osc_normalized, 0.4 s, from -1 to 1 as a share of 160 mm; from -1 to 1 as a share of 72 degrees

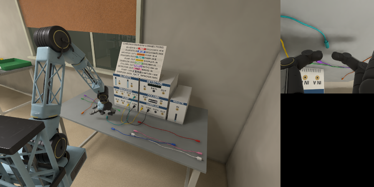R 616 -65 56, 36 11 -93, -8 99 9, 22, tips 0 -24 158, 30 124 157, 0 21 160, -30 125 156. Base. Camera -340 -492 774, 88 13 -45, 16 -99 4

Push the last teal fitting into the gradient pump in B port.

[-0.021, -0.003, -0.146, 0.000, 0.000, 0.000, 0.71, 0.000, 0.000, 0.000, 0.000, 0.000, 0.000, 0.000, 0.000, 0.000, 0.000, 0.000, 0.000, 0.000, 0.000, 0.000]
